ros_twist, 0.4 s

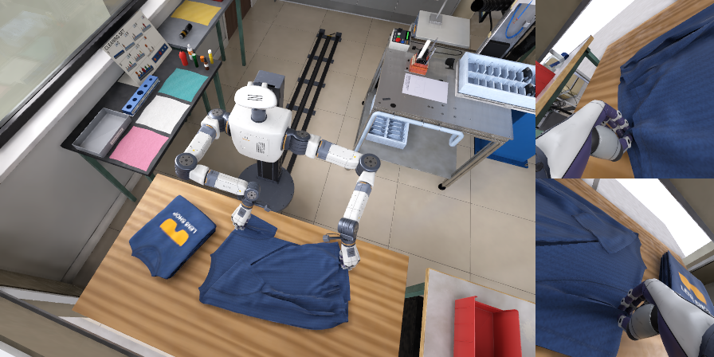R 497 72 15, 0 0 -100, 96 -29 0, 1, tips 16 42 122, 21 58 125, 4 60 124, -12 55 122, -28 57 109. L 518 579 15, 0 0 -100, -85 -53 0, 0, tips 16 -44 121, 21 -58 125, 4 -58 124, -12 -56 122, -28 -58 109. Base. Camera 879 338 1333, -45 -16 -88, -32 95 -1

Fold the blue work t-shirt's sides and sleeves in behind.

right_twist: {linear: {x: 0.000, y: 0.001, z: 0.006}, angular: {x: 0.00, y: -0.01, z: 0.00}}
right_gripper: {position: 0.000}
right_thumb: {thumb_x: 0.001, thumb_y: 0.003, thumb_z: -0.001}
right_index: {index_x: 0.000, index_y: -0.005, index_z: 0.000}
right_middle: {middle_x: 0.000, middle_y: -0.004, middle_z: 0.000}
right_ring: {ring_x: 0.000, ring_y: -0.002, ring_z: 0.000}
right_little: {little_x: 0.000, little_y: 0.000, little_z: 0.000}
left_twist: {linear: {x: -0.001, y: 0.002, z: 0.005}, angular: {x: 0.00, y: 0.00, z: 0.00}}
left_gripper: {position: 0.000}
left_thumb: {thumb_x: 0.000, thumb_y: 0.000, thumb_z: 0.000}
left_index: {index_x: 0.000, index_y: 0.000, index_z: 0.000}
left_middle: {middle_x: 0.002, middle_y: 0.003, middle_z: -0.001}
left_ring: {ring_x: 0.000, ring_y: 0.000, ring_z: 0.000}
left_little: {little_x: 0.000, little_y: 0.002, little_z: 0.000}
cmd_vel: {linear: {x: 0.000, y: 0.000}, angular: {z: 0.000}}
